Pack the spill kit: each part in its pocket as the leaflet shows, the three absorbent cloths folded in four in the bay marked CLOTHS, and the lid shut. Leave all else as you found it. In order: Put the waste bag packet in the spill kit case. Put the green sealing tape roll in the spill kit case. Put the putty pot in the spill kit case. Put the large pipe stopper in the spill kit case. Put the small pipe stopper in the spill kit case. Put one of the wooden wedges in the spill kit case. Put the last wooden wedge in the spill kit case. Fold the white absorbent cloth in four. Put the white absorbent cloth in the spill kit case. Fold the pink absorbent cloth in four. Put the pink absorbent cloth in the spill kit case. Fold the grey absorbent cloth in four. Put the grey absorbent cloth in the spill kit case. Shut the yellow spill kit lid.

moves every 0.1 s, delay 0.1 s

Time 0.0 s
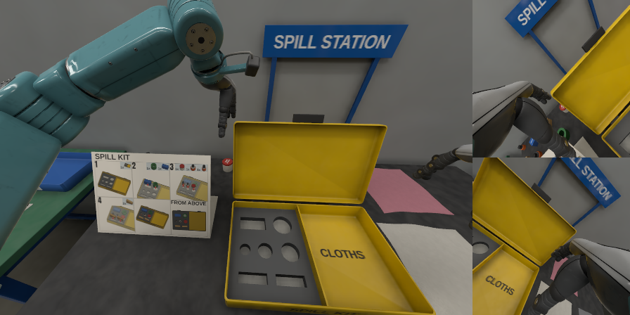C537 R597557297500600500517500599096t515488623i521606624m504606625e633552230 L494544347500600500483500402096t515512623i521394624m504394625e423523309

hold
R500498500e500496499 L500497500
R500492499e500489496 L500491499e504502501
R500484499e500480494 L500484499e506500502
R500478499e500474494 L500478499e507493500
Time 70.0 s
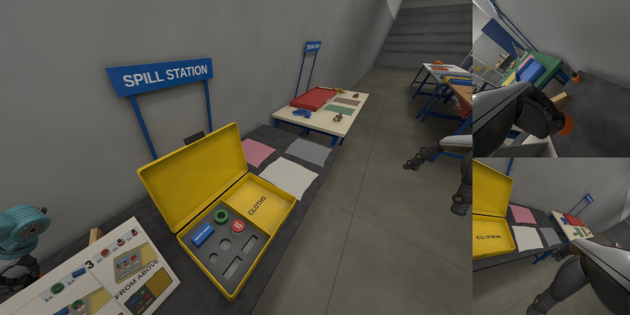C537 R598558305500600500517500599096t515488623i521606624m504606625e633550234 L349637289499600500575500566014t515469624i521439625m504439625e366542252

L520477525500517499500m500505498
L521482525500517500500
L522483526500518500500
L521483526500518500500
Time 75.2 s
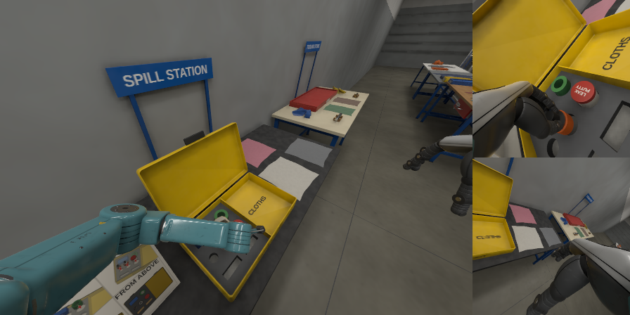C537 R598558305500600500517500599096t515488623i521606624m504606625e633549234 L489651324500600500557500418014t515469624i522440625m504439625e433588299

hold
L500500500
L501502501
L502503502
L502504502
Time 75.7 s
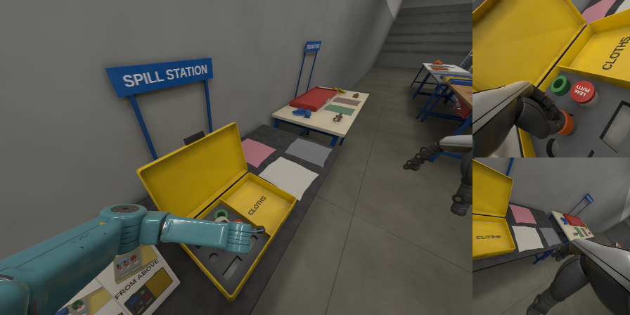C537 R598558305500600500517500599096t515488623i521606624m504606625e633549234 L489652324500600500557500418014t515469624i522440625m504439625e433588299

L501505502
L500506501
L500506500
L500505499
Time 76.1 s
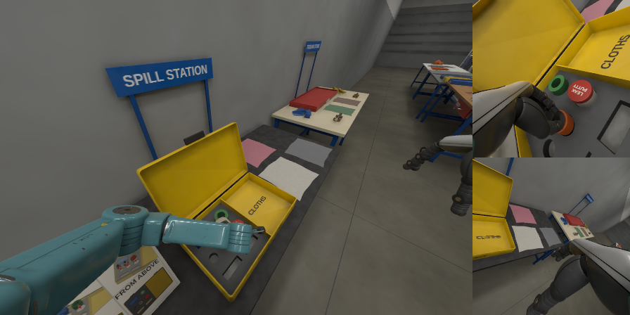C537 R598558305500600500517500599096t515488623i521606624m504606625e633549234 L490654325500600500557500418014t515469624i522440625m504439625e434589299

L500505500
L500506500
L500506500
L500506500
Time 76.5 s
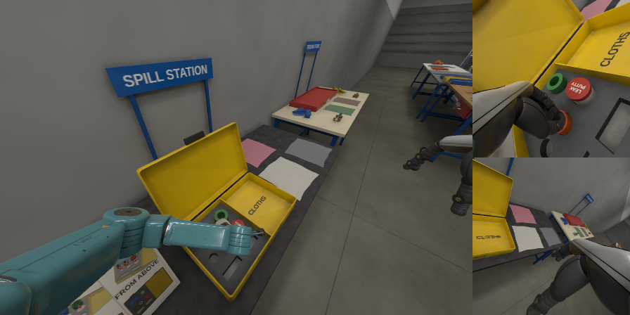C537 R598558305500600500517500599096t515488623i521606624m504606625e633549234 L490657324500600500557500418014t515469624i522440625m504439625e434590298

L500505500
L500505500
L500505500
L500506500
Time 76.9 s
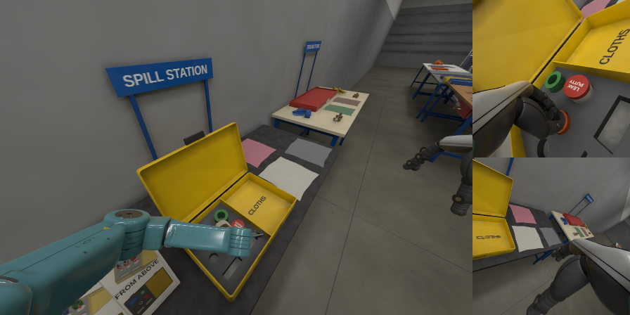C537 R598558305500600500517500599096t515488623i521606624m504606625e633549234 L490659325500600500557500418014t515469624i522440625m504439625e435591297

L500505500
hold
L500500500
hold
hold
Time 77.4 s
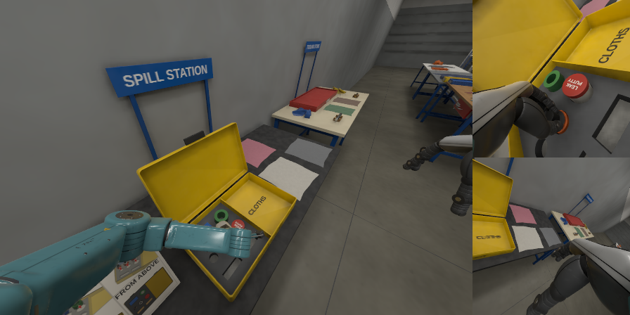C537 R598558305500600500517500599096t515488623i521606624m504606625e633549234 L490660325500600500557500418014t515469624i522440625m504439625e435592297

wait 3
Lt501493498i499504499m500503499
Lt500499500i500501500m500501500
L500500499t500501500i500499500m500499500
Lt500501500i500499500m500498500
Lt500502500i500498500m500498500
Lt500502500i500497500m500497500
Lt500508500i500491500m500492500
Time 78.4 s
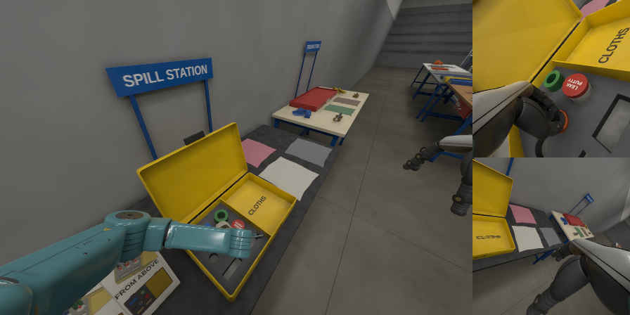C537 R598558305500600500517500599096t515488623i521606624m504606625e633549234 L490660324500600500557500418018t515471624i522438625m504437625e435592297

Lt500509500i500488500m500489500
Li500491500
hold
hold
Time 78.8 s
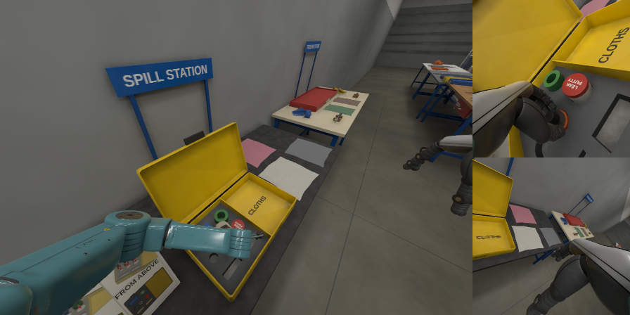C537 R598558305500600500517500599096t515488623i521606624m504606625e633549234 L490660324500600500557500418038t515479624i522426625m504427625e435592297

Li499500500
hold
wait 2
L500495500t500503500i500497500m500497500
L499488500
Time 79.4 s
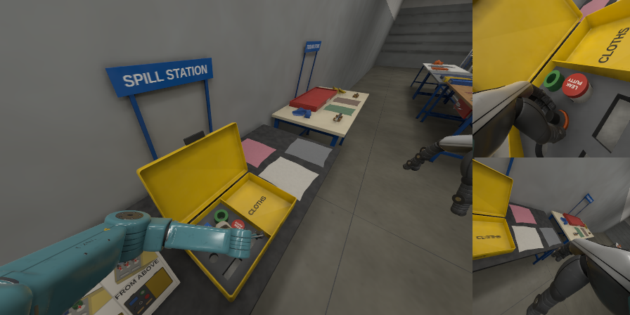C537 R598558305500600500517500599096t515488623i521606624m504606625e633549234 L490660324500600500557500418040t515481624i521425625m504425625e435592297

L497477501
L495467502
L488460504
L482457505e478480510
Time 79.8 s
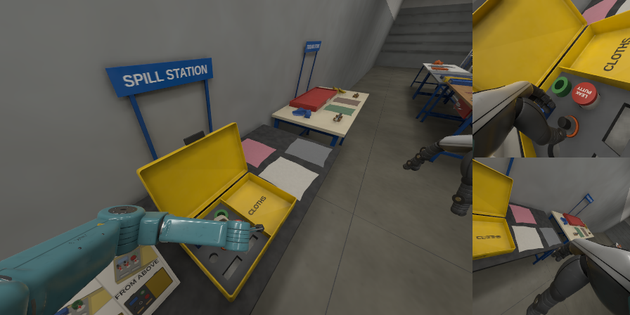C537 R598558305500600500517500599096t515488623i521606624m504606625e633549234 L488649325500600500557500418045t515483624i521423625m504423625e432589299

L475457506e473477509
L471460507e469477506
L468462508
L467463509500501500500
